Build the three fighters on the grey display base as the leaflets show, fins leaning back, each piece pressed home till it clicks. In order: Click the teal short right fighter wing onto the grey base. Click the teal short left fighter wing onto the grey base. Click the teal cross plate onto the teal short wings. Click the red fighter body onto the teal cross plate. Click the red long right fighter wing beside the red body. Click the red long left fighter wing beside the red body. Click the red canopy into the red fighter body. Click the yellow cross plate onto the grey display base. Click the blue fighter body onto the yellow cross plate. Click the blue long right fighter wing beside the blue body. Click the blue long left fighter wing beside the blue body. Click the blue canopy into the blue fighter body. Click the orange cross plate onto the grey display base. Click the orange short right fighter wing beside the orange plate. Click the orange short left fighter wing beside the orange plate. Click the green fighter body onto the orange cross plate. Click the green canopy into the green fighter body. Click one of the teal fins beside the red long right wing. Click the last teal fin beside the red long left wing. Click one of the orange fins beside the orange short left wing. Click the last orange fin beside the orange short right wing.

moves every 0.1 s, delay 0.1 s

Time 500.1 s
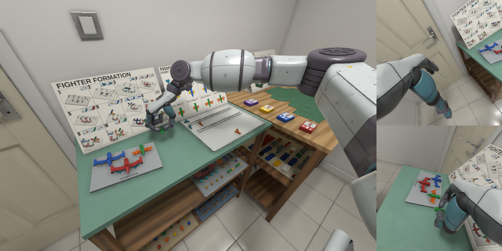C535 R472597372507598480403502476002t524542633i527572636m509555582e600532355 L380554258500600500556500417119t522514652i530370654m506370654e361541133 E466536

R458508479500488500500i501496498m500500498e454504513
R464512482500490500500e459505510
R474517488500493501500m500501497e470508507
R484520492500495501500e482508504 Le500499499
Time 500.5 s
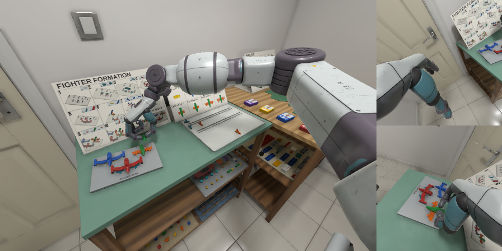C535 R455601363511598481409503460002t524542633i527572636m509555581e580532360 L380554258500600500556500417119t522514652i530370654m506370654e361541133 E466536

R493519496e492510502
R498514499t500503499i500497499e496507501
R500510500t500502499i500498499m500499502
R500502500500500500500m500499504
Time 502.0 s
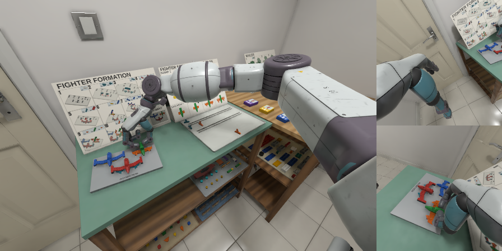C535 R452610363512597480409502458001t524542633i527572636m509555585e575537362 L380554258500600500556500417119t522514652i530370654m506370654e361540133 E466536

R500504500
R500503500
R500502500
hold
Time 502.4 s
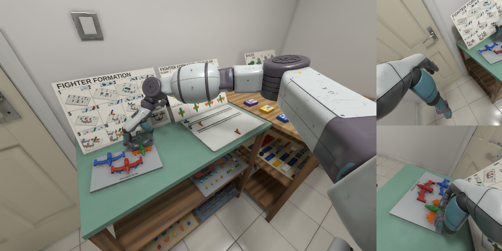C535 R452611363512597480409503459001t524542633i527572636m509555585e575538362 L380554258500600500556500417119t522514652i530370654m506370654e361540133 E466536

R500501500
R500501499
hold
R499501500i500498499
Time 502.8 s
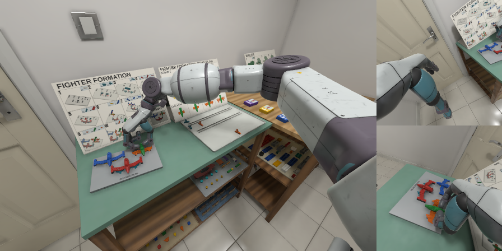C535 R452611363512597480409503459001t524542633i527572636m509555585e574538362 L380554258500600500556501417119t522514652i530370654m506370654e361540133 E466536

R499501501
R500501501
hold
hold
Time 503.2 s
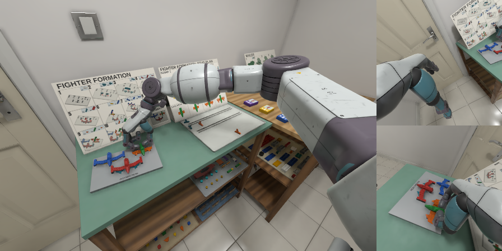C535 R452612363512597480409503459001t524542633i527572635m509555585e574538362 L380554258500600500556500417119t522514652i530370654m506370654e361540133 E466536

hold
Rt500503499i500497499
Rm500500499
Rt501504499m500500498
Rm500500497
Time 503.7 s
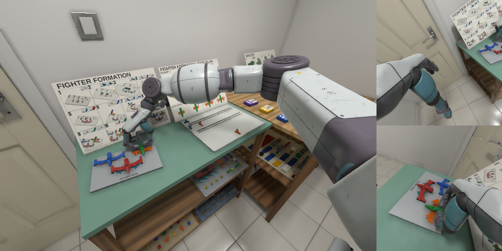C535 R452612363512597480409503459001t524542633i527572635m509555584e574538362 L380554258500600500556500417119t522514652i530370654m506370654e361540133 E466536

Ri501496499
Ri501496498
R501500500t501505498i501495498
Rt500504498i500496498
Rt500501499i500499499
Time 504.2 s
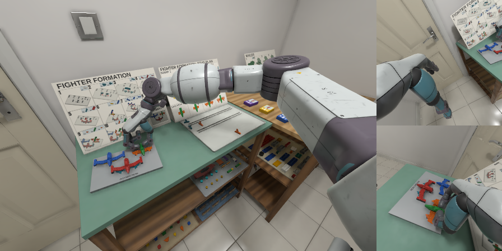C535 R452612363512597480409503459001t524542634i527572635m509555582e574538362 L380554258500600500556500417119t522514652i530370654m506370654e361540133 E466536

Rt500499500i500501500
R500500500
Rt500498500i500501500
Rt500498500i500501500
Rt500498500i500502500
Rt500499500i500502500
Ri499502500m500499505
R500497500t500501500m500500507
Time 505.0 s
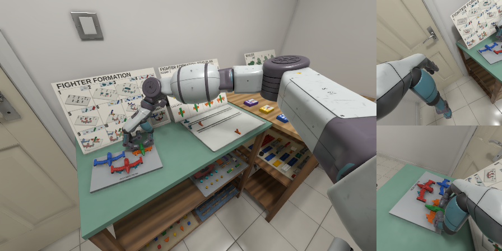C535 R452612363512597480409503459004t524540633i527575635m509555582e574538362 L380554258500600500556500417119t522514652i530370654m506370654e361540133 E466536

R500493500i500501500m500500508
R500489500m500500506
R500488500500500501500m500500504
R501492502504500505500e511495498
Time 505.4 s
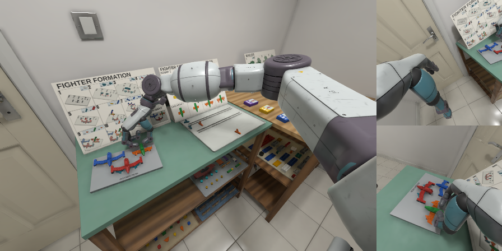C535 R452608363512597480409503459004t524541633i527576635m509554591e575537362 L380554258500600500556500417119t522514652i530370654m506370654e361540133 E466536

R502497503509500510500t500502500i500498500m500500502e522497496
R503500503512499512500t500505500i500495500
R503499503511499512500
R502500502507500508500t500504500i501495500
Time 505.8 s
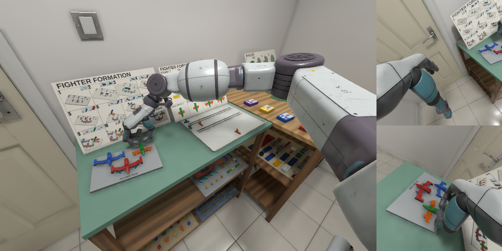C535 R452607364499600493409496458000t524544633i527573635m509554593e582536360 L380554258500600501556501417119t522514652i530370654m506370654e361540133 E466536

Rt500503500i501495500
Rt500503500i501495500
Rt500504500i500496500
Rt500504500i500497500
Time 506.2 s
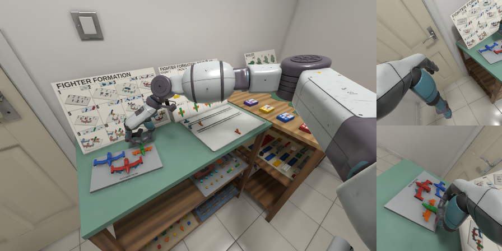C535 R452607365494600497409493458000t524547633i528567636m509554593e586537359 L380554258500600500556500417119t522514652i530370654m506370654e361540133 E466536

Rt500500499i500499500
Rt501502498i501497498m500500498
Rt500502498m500500496
Rt500503499i500496499
Ri500498499m500500496
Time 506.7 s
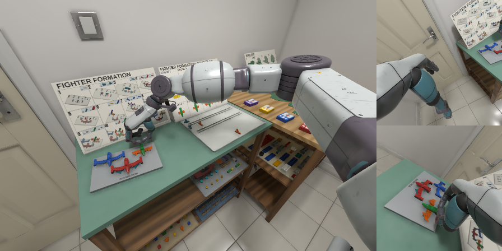C535 R452607365494600497409493458000t524549633i528565635m509554591e586537359 L380554258500600500556500417119t522514652i530370654m506370654e361540133 E466536

Rm500500497
R500502500t500502499m500500497
R499504500m500500498
R499505500
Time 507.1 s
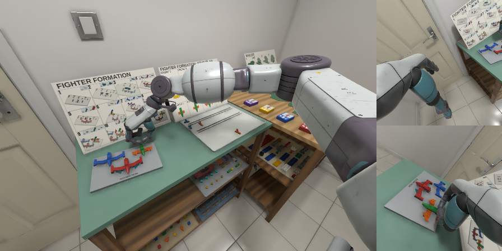C535 R452607365494600497409493458000t524549633i528565635m509554587e586537359 L380554258500600500556501417119t522514652i530370654m506370654e361540133 E466536

R500504500m500500499
R501504500
R501506500t500501499
R500510500e500500500
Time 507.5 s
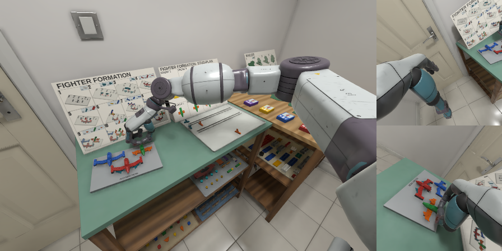C535 R452609365493600497409493458000t524549633i528565635m509554586e586538360 L380554258500600500556501417119t522514652i530370654m506370654e361540133 E466536

R500513500i500499500
R501516500
R502519500i500500502
R502519500
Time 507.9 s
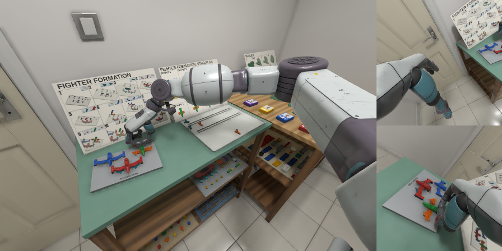C535 R451610366493600497409492459000t524548632i528564632m509554586e585538360 L380554258500600501556501417119t522514652i530370654m506370654e361541133 E466536

Rt500501500
Rt500501501
hold
Rt500501501i500501504
hold
R503516500
R503508500t500502500i499500503
R503500500t501503500i500498503
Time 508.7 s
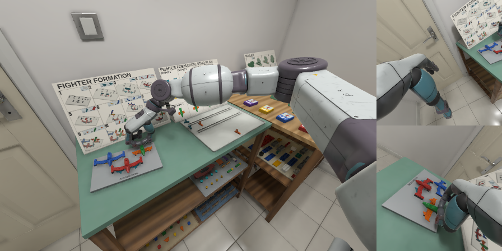C535 R451610366493600497409492459000t524548632i529564631m509554586e585539360 L380554258500600501556501417119t522514652i530370654m506370654e361541133 E466536

R502496500t500502500i499500503m500500502
R502494500t500498500i499505502m500500505
R501488500t500496500i499507501m499500507e503494499
R501482501i499507501e502490499
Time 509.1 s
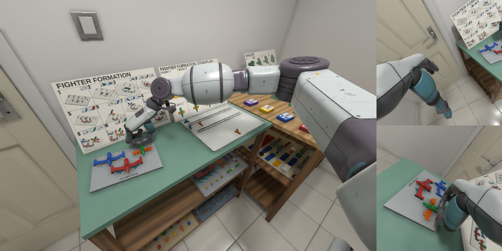C535 R452608365494600497409493458000t524548633i528566635m509554588e586538359 L380554258500600500556500417119t522514652i530370654m506370654e361540133 E466536

R505480503500506500500t500498501i499503501e509487497
R511480506500513499500t500499501i499502500e518484494 Le500499499
R517484510500520499500e525483491
R520487512501525499500e528480488
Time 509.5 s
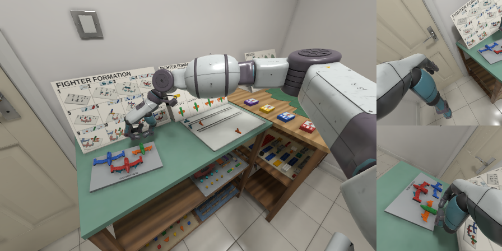C535 R454600366494600497406494467000t524544633i527572636m508554593e590532358 L380554258500600500556500417119t522514652i530370654m506370654e361540133 E466536

R521495512501528498500e527481488
R519496512501528498500e523483489
R518499512500528498500e519485490
R517497512500529499500
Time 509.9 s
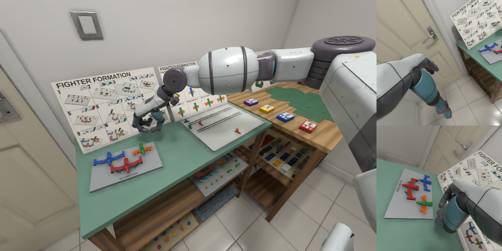C535 R463597371496600500400496504000t524544634i527573635m508554593e601525354 L380554258500600500556500417119t522514652i530370654m506370654e361540133 E466536

R518500510500529498500
R516500510500528498500
R515501510500528498500e506506498
R515501510500529498500e503509500
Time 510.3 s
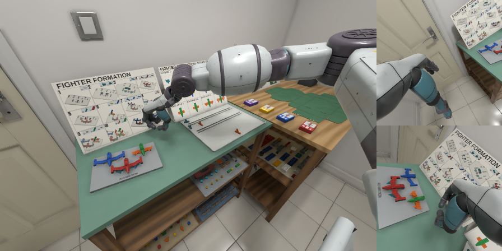C535 R470597376498600500410498543000t524544634i527573635m508554593e606522351 L380554258500600500556501417119t522514652i530370654m506370654e361540133 E466536

R515501510500529498500e499505501
R515499510500529498500e497497501
R515501509499529498500e494497502
R514500509499529498500e491495503
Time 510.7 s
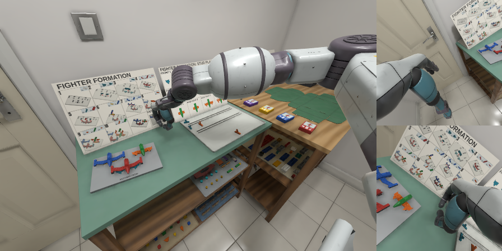C535 R476597380499600499435501576000t524544634i527573635m508554593e607524350 L380555258500600500556500417119t522514652i530370654m506370654e361540133 E466536

R514500510499528497500
R515500510499528497500
R515501510499529498500
R515501509498529498500e487495505
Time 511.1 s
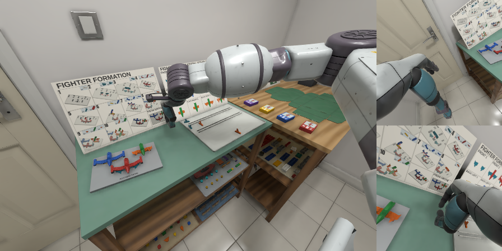C535 R482597384500600497471503596000t524544634i527573635m508554593e605522351 L380554258500600500556501417119t522514652i530370654m506370654e361540133 E466536

R515501509498528498500e485494505
R515500510498528498500e485494505
R516501510498529499500e488495504
R517500510498529499500
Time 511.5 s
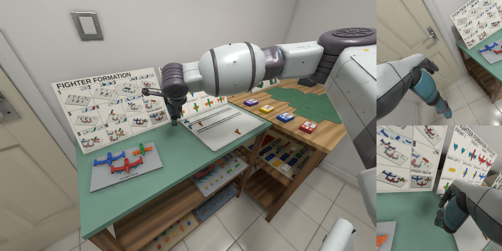C535 R489597388498600494512506599000t524544634i527573635m508554593e600521353 L380555258500600500556500417119t522514652i530370654m506370654e361540133 E466536

R518501510498529499500
R517501511498528499500
R518503511498528499500e492499503
R520504511498528499500e491495502
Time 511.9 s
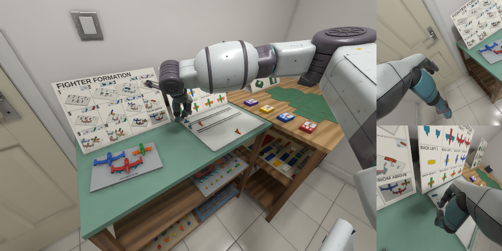C535 R496597392494600493551509586000t524544634i527573635m508554593e597521354 L380554258500600500556501417119t522514652i530370654m506370654e361540133 E466536

R520506511498528500500e492498502
R520509511498527500500e495502502
R518513510499523500500
R514516508499517500500
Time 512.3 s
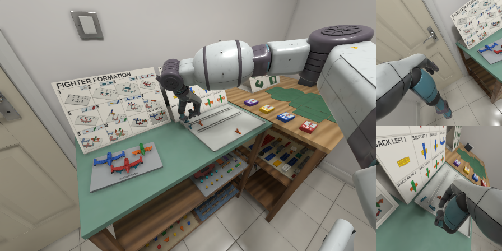C535 R504599397490599494580512559000t524544634i527573635m508554593e595520355 L380554258500600500556501417119t522514652i530370654m506370654e361540133 E466536

R508517505499510500500
R504515502
R501509501
hold
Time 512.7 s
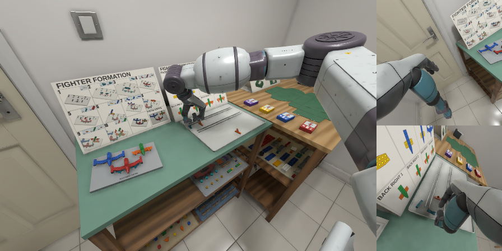C535 R508606399489599494589513544000t524544634i527573635m508554593e595524355 L380554258500600500556501417119t522514652i530370654m506370654e361540133 E466536

hold
hold
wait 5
R497505503
R495509505
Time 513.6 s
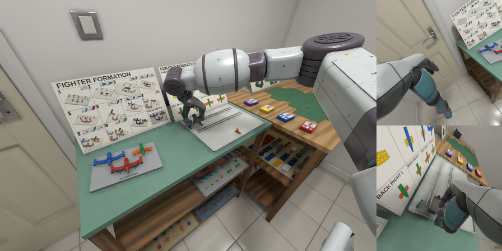C535 R508607400489599494589512544000t524544634i527573635m508554593e594524356 L380554258500600500556501417119t522514652i530370654m506370654e361540133 E466536

R493513505
R494513504e490500503
R496512502e494501502
R498508501
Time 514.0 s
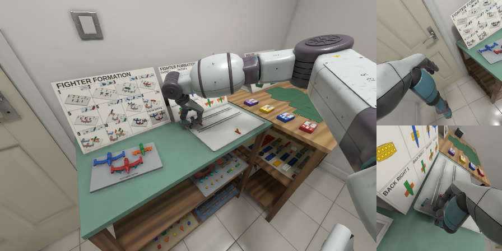C535 R505612402489599494589512544000t524544634i527573635m508554593e591526357 L380554258500600500556500417119t522514652i530370654m506370654e361540133 E466536

R500506500
R500503500
hold
R500501500
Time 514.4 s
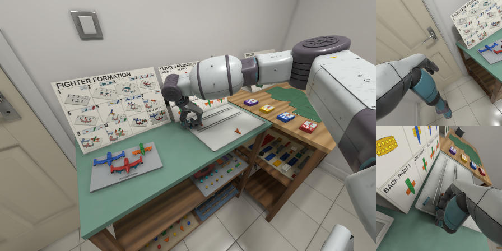C535 R505614402489599494589512544000t524544633i527573635m508554593e590526357 L380554258500600500556501417119t522514652i530370654m506370654e361540133 E466536

Rt500502500i500498500
Rt500505500i500495500
hold
Rt500504500i501495500
Rt500500499i500499499
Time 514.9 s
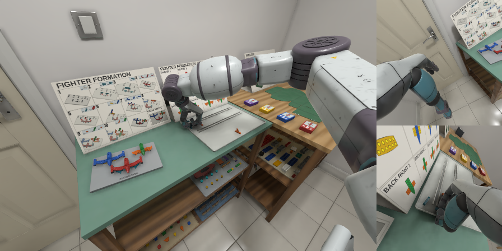C535 R505614402489599494589512544000t524547634i527570636m508554593e590526357 L380554258500600500556500417119t522514652i530370654m506370654e361540133 E466536

Rt501502498i501497498m500500498
Rt501504497i501496497m501499496
Rt501504498
Rm500500496
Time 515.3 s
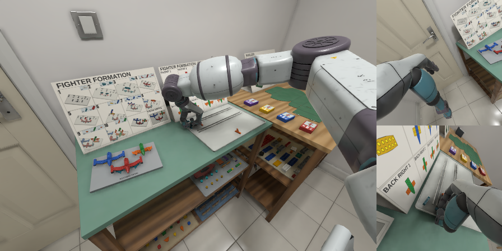C535 R505614402489599494589512544000t524547633i528570636m509554590e590526357 L380554258500600500556500417119t522514652i530370654m506370654e361540133 E466536

R500499500m500500496
R500492500m500500496
R499483499500499500500m500500496
R494475494500495500500
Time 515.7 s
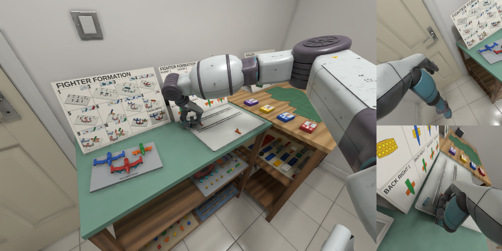C535 R505612402489599494589512544000t524547633i528570636m509553585e590526357 L380554258500600500556500417119t522514652i530370654m506370654e361540133 E466536

R487472488500489500500m500500496e501484497
R480474482500481499500
R474478477500474499500m500501497
R471486475500471499500
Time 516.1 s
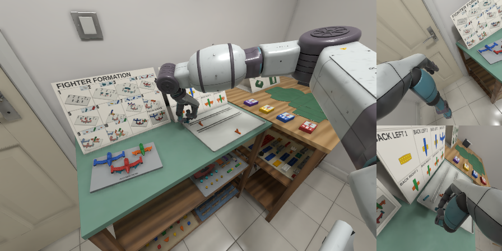C535 R499601396491599493578512562000t524547633i528570636m509554581e591521356 L380554258500600500556500417119t522514652i530370654m506370654e361540133 E466536

R472491475500471500500e498493499
R474495476500470500500m500501498e498494499
R475496477500470500500e500496499
R475497478500470501500e501498499
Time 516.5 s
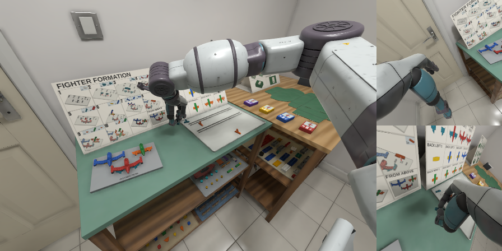C535 R488598386497599490545510589000t524547633i528570636m509555579e590518356 L380555258500600500556500417119t522514652i530370654m506370654e361540133 E466536

R476499479500470501500e503500499
R477499480500470501500e504501499
R478501480500470501500e504502499
R478500480500470501500e505502499
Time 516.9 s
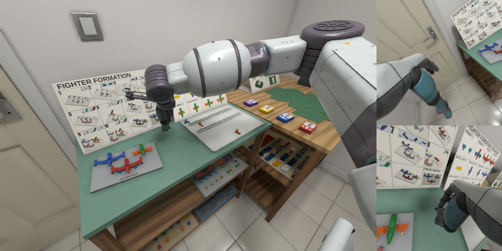C535 R478598377501599490504510599000t524547633i528570636m509555578e590518356 L380555258500600500556500417119t522514652i530370654m506370654e361540132 E466536

R479500480500470501500e505502499
R479500480500470501500e504501499
R479501481500470501500e503503500
R479501481499470501500e502502500
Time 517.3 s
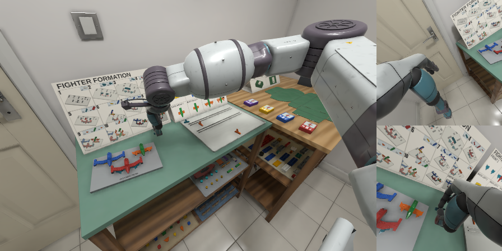C535 R469597369506600493461509592000t524547633i528570636m509555578e590517356 L380554258500600500556500417119t522514652i530370654m506370654e361540133 E466536

R479500481499470502500e500503500
R478500480499470502500e499503501
R478500480499470502500e497504502
R478500480499470501500e493503503
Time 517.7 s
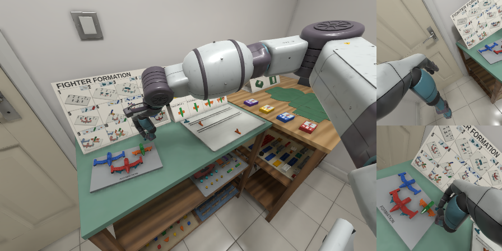C535 R460597360508600496426509567000t524547633i528570636m509555578e589518356 L380554258500600500556501417119t522514652i530370654m506370654e361540133 E466536

R477501479499470501500e488501503
R476501478499470502500
R476501478499471502500
R474500477499471501500
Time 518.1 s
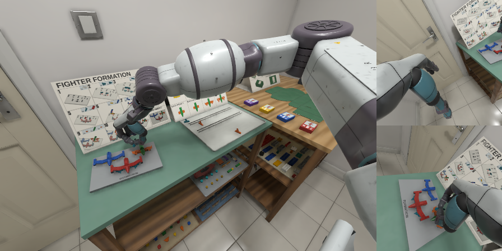C535 R451597351508600499405508529000t524547633i528570636m509555578e584518357 L380554258500600500556500417119t522514652i530370654m506370654e361540133 E466536

R473502475499470501500e472504506
R471504473499471501500
R471508473499473501500
R475515477498478501500
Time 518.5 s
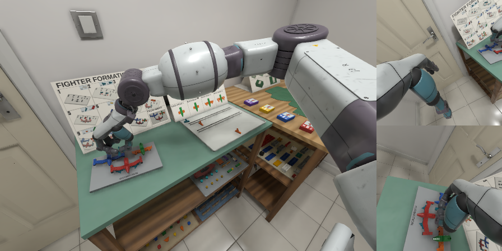C535 R439598341507600503401508487000t524547633i528570636m509555578e573519360 L380553258500600500556500417119t522514652i530370654m506370654e361540133 E466536

R481522483498483501500e475518505
R490522491499491501500e486513503
R497517497e492507501
R500510500e500506501
